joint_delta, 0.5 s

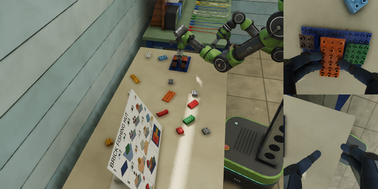R joints -6 -10 138 19 -92 157, 402 -149 863, 0 0 -100, -80 -59 0, 45, tips 0 -31 145, 12 31 146, -12 31 146. L joints -19 31 73 31 -81 125, 634 -23 795, -1 4 -100, 25 -97 -4, 33, tips 0 25 129, 12 -25 131, -12 -25 130. Torso joints 540. Base. Camera 88 1280 1724, 42 -61 -67, -84 -54 -4

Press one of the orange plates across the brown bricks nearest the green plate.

R500501499500499500501t500501500i500499500m500500500 L495504476486511494485t500493497i500507497m500505498 B500500500
